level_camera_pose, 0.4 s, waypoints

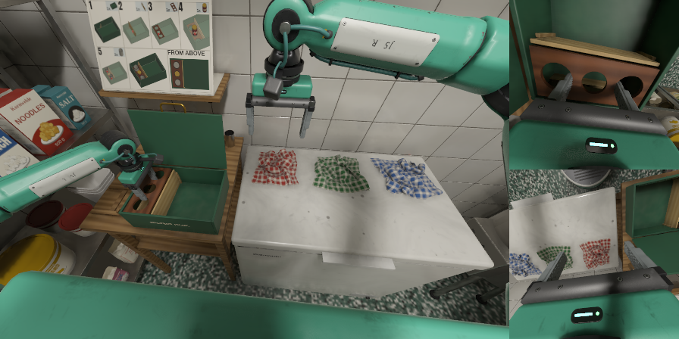R 53 277 364, 0 100 0, -100 0 10, 110. L -393 577 411, 1 100 -1, -9 -1 -100, 77. Base. Head 6 49. Camera 683, 0 75 66, 100 0 0
R513569341500600500400500510110 L402644353501600499491499400077 B500500500 E500500

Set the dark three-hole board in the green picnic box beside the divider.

L402646353501600499491499400072 E501500
